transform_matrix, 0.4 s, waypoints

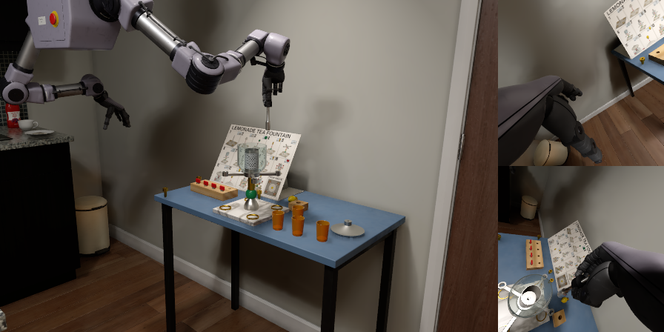R 499 -418 420, 0 0 -100, 71 71 0, 19, tips 15 30 124, 22 64 125, 5 64 125, -12 43 56, -28 40 51. L 345 345 270, 0 0 -100, -100 0 0, 96, tips 15 12 123, 26 -105 124, 5 -106 125, -16 -106 122, -40 -102 103. Base. Camera -717 -1369 562, 74 63 -24, 65 -76 1
right matrix: -0.707 0.707 0.001 0.499 0.707 0.707 0.001 -0.418 0.000 0.001 -1.000 0.420; gripper: 0.019; thumb: 0.015 0.030 0.124; index: 0.022 0.064 0.125; middle: 0.005 0.064 0.125; ring: -0.012 0.043 0.056; little: -0.028 0.040 0.051
left matrix: 0.000 -1.000 -0.001 0.345 -1.000 0.000 0.002 0.345 -0.002 0.001 -1.000 0.270; gripper: 0.096; thumb: 0.015 0.012 0.123; index: 0.026 -0.105 0.124; middle: 0.005 -0.106 0.125; ring: -0.016 -0.106 0.122; little: -0.040 -0.102 0.103
base: 0.000 0.000 0.000

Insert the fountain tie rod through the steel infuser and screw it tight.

right matrix: -0.707 0.708 0.002 0.500 0.708 0.707 -0.001 -0.419 -0.002 0.000 -1.000 0.421; gripper: 0.004; thumb: 0.018 0.055 0.115; index: 0.021 0.051 0.121; middle: 0.005 0.053 0.120; little: -0.027 0.040 0.051
left matrix: 0.000 -1.000 0.001 0.346 -1.000 0.000 0.001 0.344 -0.001 -0.001 -1.000 0.270
base: -0.045 0.045 0.000
